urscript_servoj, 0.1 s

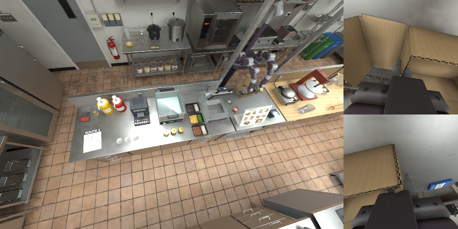R joints -11 79 11 66 -2 49 9, 417 -124 27, -41 -11 -91, 8 -99 8, 22. L joints -9 67 24 71 8 38 6, 396 111 32, -35 -3 -94, 8 -100 0, 7. Torso joints 941. Base. Camera 1306 -1551 1540, -41 14 -90, 21 98 6
servoj([-0.1990, 1.3761, 0.1861, 1.1523, -0.0352, 0.8631, 0.1624]) # right
rq_move(194) # right
servoj([-0.1628, 1.1705, 0.4252, 1.2325, 0.1466, 0.6653, 0.1134]) # left
rq_move(237) # left
set_torso([0.941])
set_base([0.000, 0.000, 0.0000])

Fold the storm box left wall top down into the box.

servoj([-0.1932, 1.4622, 0.1444, 1.0603, 0.0003, 0.9795, 0.1291]) # right
rq_move(221) # right
servoj([-0.1602, 1.1737, 0.4257, 1.2312, 0.1487, 0.6662, 0.1100]) # left
rq_move(255) # left
set_torso([0.939])
set_base([0.000, 0.000, -0.0005])
